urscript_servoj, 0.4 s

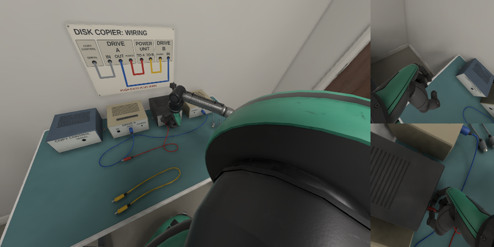R joints 9 61 -8 107 58 -84 145, 469 -381 34, 50 48 -72, -36 -65 -67, 0, tips 17 36 106, 22 56 109, 7 46 62, -11 43 55, -22 42 50. L joints 47 70 -41 118 67 -60 102, 521 203 181, 16 -75 -64, -74 -52 43, 15, tips 17 -25 106, 17 -68 108, 6 -43 74, -10 -40 66, -21 -39 59. Torso joints 258. Base. Head -50 40. Camera 102 -65 513, 42 -58 -70, -76 -65 8
servoj([0.1577, 1.0721, -0.1333, 1.8635, 1.0048, -1.4711, 2.5329]) # right
rq_move(255) # right
set_thumb([0.017, 0.036, 0.106]) # right
set_index([0.022, 0.056, 0.109]) # right
set_middle([0.007, 0.046, 0.062]) # right
set_ring([-0.011, 0.043, 0.055]) # right
set_little([-0.022, 0.042, 0.050]) # right
servoj([0.8213, 1.2210, -0.7140, 2.0583, 1.1766, -1.0456, 1.7784]) # left
rq_move(215) # left
set_thumb([0.017, -0.025, 0.106]) # left
set_index([0.017, -0.068, 0.108]) # left
set_middle([0.006, -0.043, 0.074]) # left
set_ring([-0.010, -0.040, 0.066]) # left
set_little([-0.021, -0.039, 0.059]) # left
set_torso([0.258])
set_base([0.000, 0.000, 0.0000])
set_head([-0.8661, 0.7038])

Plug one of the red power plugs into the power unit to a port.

servoj([0.1564, 1.0730, -0.1318, 1.8659, 1.0037, -1.4700, 2.5346]) # right
rq_move(248) # right
set_thumb([0.017, 0.034, 0.106]) # right
set_index([0.020, 0.058, 0.109]) # right
set_middle([0.007, 0.046, 0.061]) # right
set_ring([-0.010, 0.043, 0.056]) # right
rq_move(214) # left
set_thumb([0.017, -0.024, 0.106]) # left
set_little([-0.021, -0.040, 0.059]) # left
set_base([0.000, 0.000, 0.0002])
set_head([-0.8647, 0.7039])
